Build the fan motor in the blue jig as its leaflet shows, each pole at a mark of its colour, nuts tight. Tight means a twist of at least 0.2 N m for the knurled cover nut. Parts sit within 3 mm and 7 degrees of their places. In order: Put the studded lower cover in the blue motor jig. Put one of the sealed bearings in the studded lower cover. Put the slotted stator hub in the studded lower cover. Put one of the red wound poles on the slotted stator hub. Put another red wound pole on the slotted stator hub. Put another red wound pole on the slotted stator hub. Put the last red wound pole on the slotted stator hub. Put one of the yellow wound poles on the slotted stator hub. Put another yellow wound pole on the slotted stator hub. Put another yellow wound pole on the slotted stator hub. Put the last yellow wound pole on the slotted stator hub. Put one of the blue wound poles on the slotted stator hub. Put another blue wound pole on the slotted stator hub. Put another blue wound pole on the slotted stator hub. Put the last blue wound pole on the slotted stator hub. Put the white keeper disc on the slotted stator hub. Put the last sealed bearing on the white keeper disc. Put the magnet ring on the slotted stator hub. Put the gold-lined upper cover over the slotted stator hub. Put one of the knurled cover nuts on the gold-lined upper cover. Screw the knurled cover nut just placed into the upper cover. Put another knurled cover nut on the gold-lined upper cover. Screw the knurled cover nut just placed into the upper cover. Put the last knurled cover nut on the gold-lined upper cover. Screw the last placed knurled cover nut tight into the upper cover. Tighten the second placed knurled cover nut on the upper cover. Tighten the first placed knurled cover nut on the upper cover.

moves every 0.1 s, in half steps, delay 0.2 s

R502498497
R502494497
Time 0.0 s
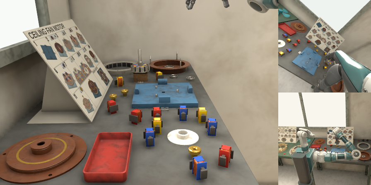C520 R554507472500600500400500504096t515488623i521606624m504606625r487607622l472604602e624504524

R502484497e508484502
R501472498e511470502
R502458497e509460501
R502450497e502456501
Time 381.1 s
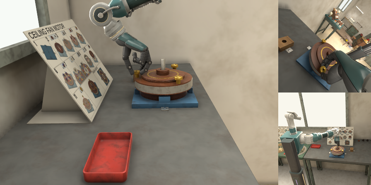C520 R494559466501600500599499512016t510530623i524560625m507562625r490540557l479540552e544483458

R504498498502530501500t512532486i497483493m499483492
R501498498500534500500r500502499l500501499
R503498499500530500500t513532486m500485493
R502498501500518500500
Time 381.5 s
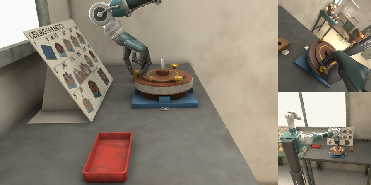C520 R494559466500600500600500495014t510531623i526560625m507561624r490542556l479541551e543484457

Rt515531486i494482493m498484492
hold
hold
R504496500502516501500t514532486i495479492m499485494r499501500
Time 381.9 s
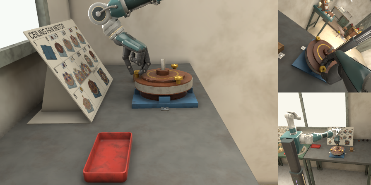C520 R493559466500600500599500488011t511533623i525560625m506559624r490543556l478541551e543484456

R504496500502534501500
R504498498499546502500
R504498498499546502500t504531486m501486493
R504498498500532500500
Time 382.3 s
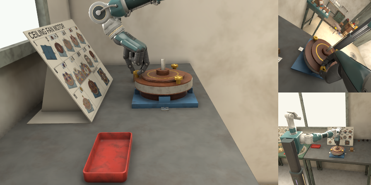C520 R493559466500600500595500469011t519533623i522559626m504558624r489543556l479541551e543485457

hold
hold
hold
Rt503518494i499490496m499491496
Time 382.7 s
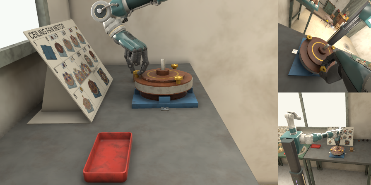C520 R494559466501600500590500456013t517531624i523560626m506560625r489544556l478541551e544486457

R502500497t500501500i500499500m500499500
Rt500500499i499501500m500501500
Rt500499500i499501500
Rt500499499i499501499m501501499
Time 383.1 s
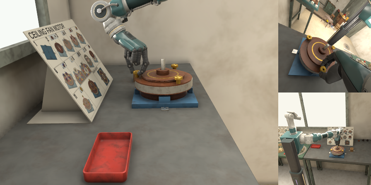C520 R494559466501600500590500456018t517529624i524562627m506562626r489544556l478541551e544486457

Rt500499499i499502499m501501499
Rt500493500i499509499m501507499r500498503l500500502
Rt499491500i499512499m500511499r500499503l500499503
Rt499494501i500512499m500511500r500498506l501498506
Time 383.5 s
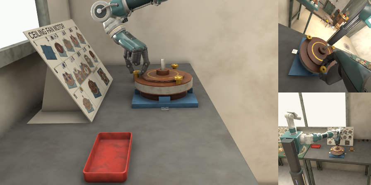C520 R493559466501600500590500456024t517526624i523565625m507565625r490543557l478541551e544486457

Ri500509499m500504500r500499503l500499504
Ri501503500
Rt499501500i501497501m500498501r500500502l500500502
Ri501495501
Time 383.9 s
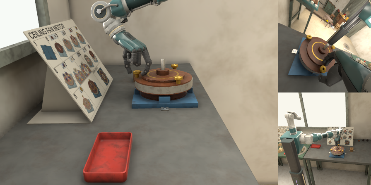C520 R493559466500600500590500456040t516520624i523578624m507574625r490541561l478540556e544486457

R505496496
Rr500500502l500500502
hold
Rr500499502l501500502
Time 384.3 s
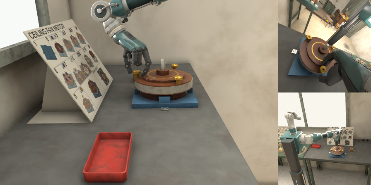C520 R494559466500600500590500456037t515521624i524573625m507572626r490541564l478539558e544486457

hold
R504498498500486500500t500502500i500499500m500498499l501500500
R504498498500460500500t500501500m500499500r500500501
R505498496500436500500
R503498495499420502500
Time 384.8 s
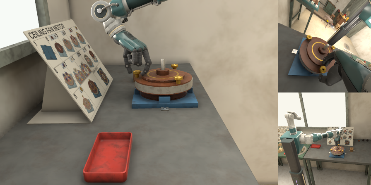C520 R494559466500600500593500462035t515522624i524572625m507571625r490540566l479539560e544485457

R504498498500412500500
R504498498502410501500e505474515
R503498499502418501500m500501500
R504500498500428500500
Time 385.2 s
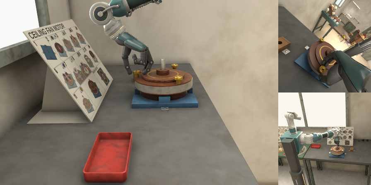C520 R494559466500600500599500512034t515522624i524572625m507571626r490540566l479539559e545483459

R502500497500450500500
R502500497500476500500
hold
hold
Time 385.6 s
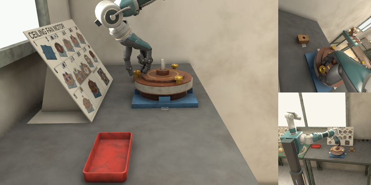C520 R494559466500600500579500561034t515522624i524572625m506571625r490540566l479539559e548478463

Rt500503500i500497500m500498500
Rt500505500i500495500m500495500
hold
R501498498t500504500i500495500m500495500
Rt500504500i500495500m500495500
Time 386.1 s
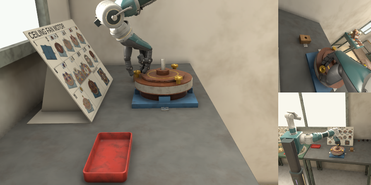C520 R494559466500600500579500561030t515524624i524569625m506569625r490540566l479539559e548478463

Rt500504500i500495500m500495500
Rt500499500i500495500m500501500
Rt500506498i499497499m500498499r500500499
Rt502518495i498493498m499493497r500500497l500500498
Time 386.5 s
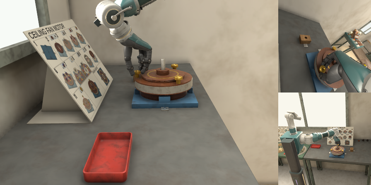C520 R494559466500600500579500561021t515527625i524563626m506563625r490540566l479539559e548478463

Rt502523492i498491496m499490496
Rt502518494i499492497m500493497r500500497l500500497
Rt502519494i499490497m500492497r500500497
Rl501501498
Rt501519494r500500497l501501498
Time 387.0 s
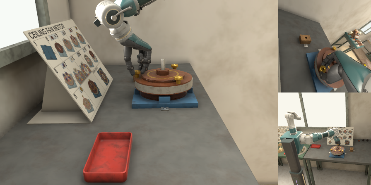C520 R494559466500600500579500561018t516530624i524563625m506563625r490540563l479540556e548478463

Rl500501498
Rr500501497l500500498
hold
Rr500501497l500501498
R504498498500502500500
R504498498500514500500
R504498498500530500500r500501499l500501499
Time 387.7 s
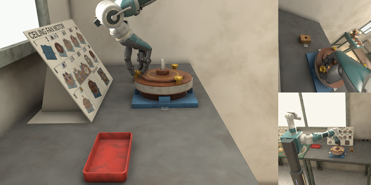C520 R494559466500600500579500561018t516530624i524562625m506562625r490541558l478541552e548478463

R503498499500544500500t501522492i498489496m500491496
R504498498500550500500t503525491i497488496m500490496r500501499l500500499
R504498498500550500500t505527489i497487495m500489495r500501499
R504496498500544500500t507527490
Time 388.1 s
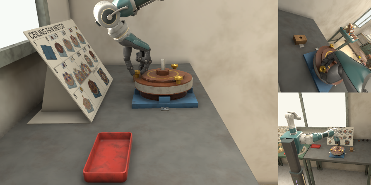C520 R494559466500600500589500545017t513530624i525562625m506562624r490542557l478542551e546479461

R505496496500528500500t510527490
Rm499488495
hold
Rt513527489
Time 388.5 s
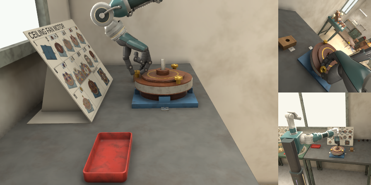C520 R494559466500600500599500516015t508531623i525561625m507562624r490543556l478542551e545482459

R503498499500504500500t513532486i496485494m499488494
R503498499500516500500t512535484i496483493m499487494
R503498499502530501500t512535483i496482492m499487493
R503498499502532501500t513535483
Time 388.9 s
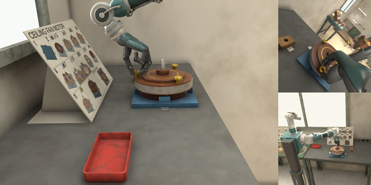C520 R494559466500600500599500516015t511531623i524562625m506560624r490543556l478542551e544482459

R503498499500526500500
R503496499499514502500
Rt517535483m499486493
hold
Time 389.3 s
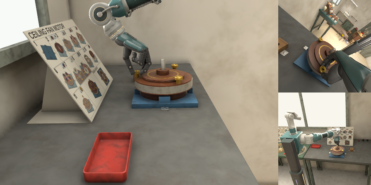C520 R494559466500600500600500495014t508532623i522561624m506560624r490543556l478542551e544483458

R503496499500502500500
Rt518535483i498482493
hold
R503496499502504501500
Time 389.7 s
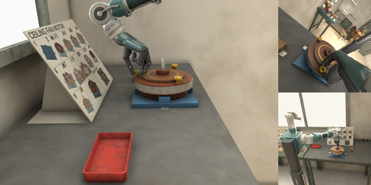C520 R494559466500600500600500495014t508532623i522561624m506560624r490543556l478542551e544483458

R503498499502516501500t510536483i497481493m500484493
R503496502500530500500i497480493
R505496503500532500500
R505496503502526501500t509531485i497478491m498486492
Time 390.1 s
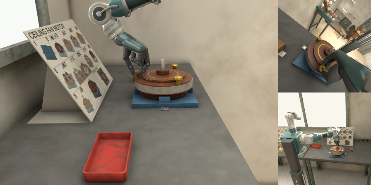C520 R493559465500600500599500488007t511537622i523561625m507556623r490543556l478542551e543484457

R505496503502514501500i497480492
hold
Rt513531485m497485492
hold
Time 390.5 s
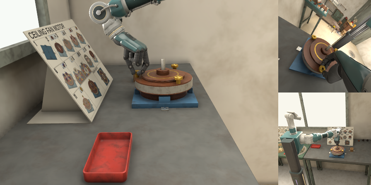C520 R493559465500600500596500473005t507538622i526559625m508556624r490543556l478542551e544485457

R503498499500500500500
Rt515532484m496485491
hold
hold
R502498497t517533483i494480491
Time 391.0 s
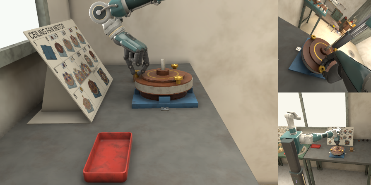C520 R494559465500600500596500472006t507537622i526559625m508556624r490543556l478542551e543485457

hold
hold
hold
R504498498500500500500t518534483i493478490
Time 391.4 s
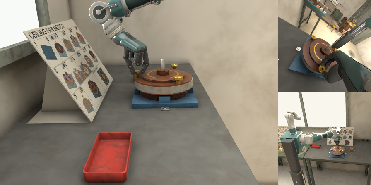C520 R493559465501600500596499473007t507536622i527561625m507556624r490543556l478542551e543485457

hold
Rt519534482
Rt514532484i502476491m499494497
Ri504479492m499497499
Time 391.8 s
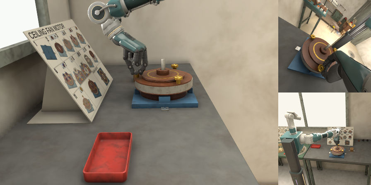C520 R492559463500600499596499473000t515539622i517559624m506546618r490543556l478542551e542485456

Rt505529485i501478491m499498500
Rt500515492i495482493
Rt499509494i494487494
Rt502509494i497484494m501497500
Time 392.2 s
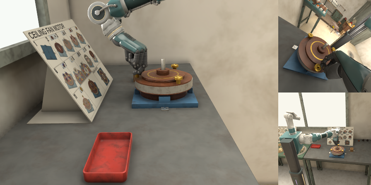C520 R494559461501600499596499473000t517559614i525554624m504543617r490543556l478542551e543485456

R501498526t501501499i497489496m501501502r500499502l500499501
R502498533505502503500t499479508i498502500m501515506r500498504l501498503
R502500536t498463511i498517502m500526507r500498508l501498507
R503500532503500502500t498462511i500517501m500527506r500499505l501498507
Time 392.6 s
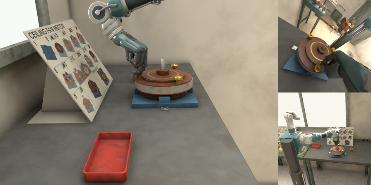C520 R494559461500600498596499472000t517561612i526555625m505544619r490542557l478541552e543485456

Rt498465509i500516500m501521504
Rt500458511i499507500r500500502
Rt502463507i499502500l500500501
Rt504461507m501502500r500500502
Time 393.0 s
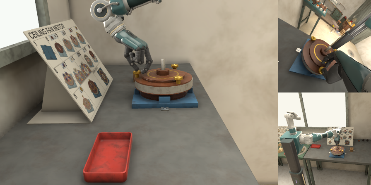C520 R495557466500600499596500471014t513543617i525574626m505570625r490541563l479539558e544485458

R496510500t506459506r500500502
Rt506459506i500499500
Rt507458505i499499499m500501500
R489506503t507455504i499502499m500503500
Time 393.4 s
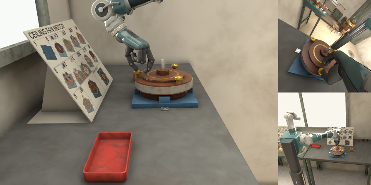C520 R495557465500600499596500472022t515537619i524574626m507573625r490541566l479539559e544484458

R489496503t507453503
R488490505t507451501i500502500
R488486505t506454498
R499482495t497509500
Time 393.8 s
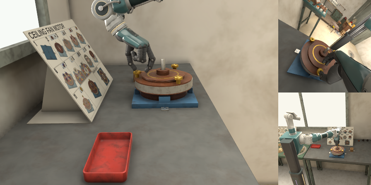C520 R494556466500600500596500472061t521499624i524575625m507575625r490541566l479539559e544484458

R507480492t493526502
Rt494528502
hold
Rt499506500
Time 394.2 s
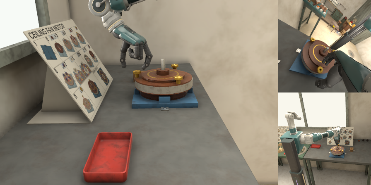C520 R494553466500600500596500472048t516512625i524575625m507576625r490541566l479539559e545482459

hold
R502498497500498500500t499500500i500499500m500498500
R504498498500476500500t500504500i500496500m500496500
R504498498500446500500t500508499m500496499
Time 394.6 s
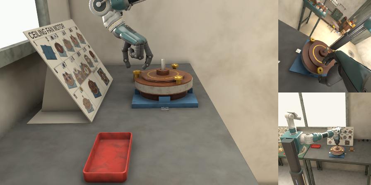C520 R494553466500600500596500473042t515518625i524575625m507575625r490541566l479539559e545482459

R504498498502422501500t500501500i500499500m500499500
R501496498502408501500t500505499i500498500m500498500
R501498498500402500500t501515496i499492498m499492498r500500498l500501498
R503498499501402498500t500502500i500499500m500499500r500499500l500500501
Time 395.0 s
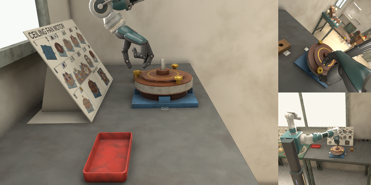C520 R494553466499600500599501514035t515522624i524572625m507572625r490541566l479539559e545480460

R504500498501402498500t500496501m500502501l500500501
R502498497500402500500r500500501
R502498497500404500500
R502498497500404500500i500501500e551480536
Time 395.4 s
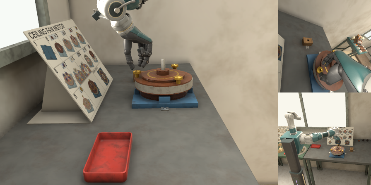C520 R494553466500600500565500576030t515525624i524570625m506571625r490540566l479539560e550476465

R504500498500404500500
R502500497500406500500
R504518498500428500500
R504536498499456502500
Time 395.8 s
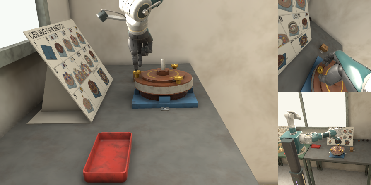C520 R494553466500600500493500600034t515523624i524571625m506571626r490540566l479539560e564471474

R501534498499480502500
hold
hold
R504498498
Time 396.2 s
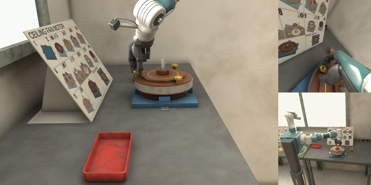C520 R493559466500600500472500596034t515523624i524571625m506571626r490540566l479539560e567473476

Rt500502500i500499500m500498500
R502498501t500505500i500496500m500494500
R501498503
Rt500504500i500496500m500494500
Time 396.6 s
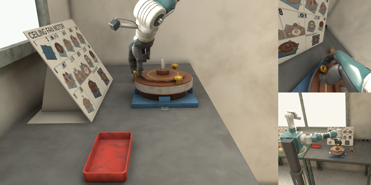C520 R494559466500600500473500596031t515524624i524570625m506569626r490540566l479539560e567473476

Rt500504500i500496500m500494500
R501498498t500504500i500496500m500494500
Rt500504500i500496500m500499499
Rt500499500i500496500m500500499
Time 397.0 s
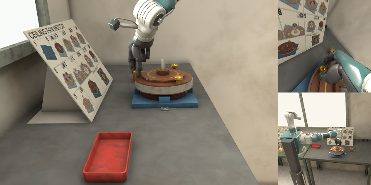C520 R494559466500600500473500596020t515529625i524565625m506563626r490540566l479539560e567473476

R502498497500502500500t500504499i500499500m500496499
R502498497500512500500t501516495i499494498m499490497r500500498l500500498
R502500497500524500500t502524492i498490496m499487495r500500497l501500497e475496488
R501500498503530499500
R501498498503532499500t504523492i498489497m500487495r500500497l501501497
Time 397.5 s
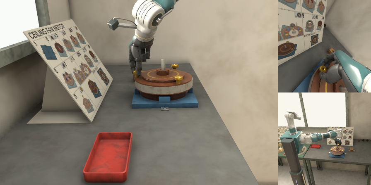C520 R494559466500600500481500598017t514530624i524563625m506561626r490540564l479539558e565473475

R501498498500522500500t506526490i498489496m500486493r500500497
Rt507529489i498488496m499484493l500500498
R504498498500502500500t508530488i498487496m499483492r500500497l500500498
Rt509530488l500500498
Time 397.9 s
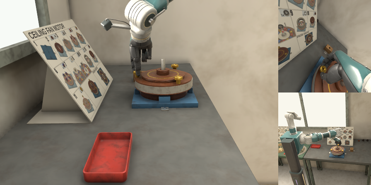C520 R493559466500600500496500600016t512531624i523562625m506562626r490540561l479540555e561473473

Rt513530488r500501498l500501498
Rt516529488i498487495
R501498498
hold
